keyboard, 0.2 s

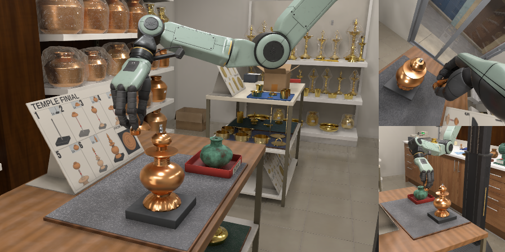R -142 235 920, -1 100 0, -38 0 -92, 20, tips 20 36 149, 30 74 150, 8 75 150, -14 51 67. Camera 476, 0 26 97, 100 -1 0

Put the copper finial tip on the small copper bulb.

> d15 r27 s14 q8 x15
